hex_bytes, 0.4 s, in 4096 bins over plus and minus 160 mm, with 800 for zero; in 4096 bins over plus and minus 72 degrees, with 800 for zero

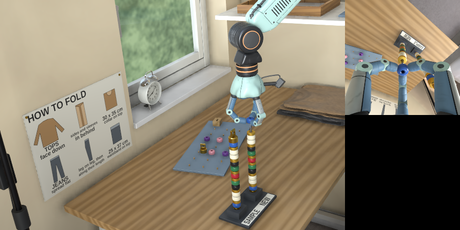R 164 557 1169, 0 100 0, -55 0 -84, 19, tips 0 -19 132, 17 10 132, -11 7 132. Base. Camera 817, -4 40 92, 99 10 0

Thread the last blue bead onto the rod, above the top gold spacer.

8007FC8B8800800800F93800800800800800800800800800800800800
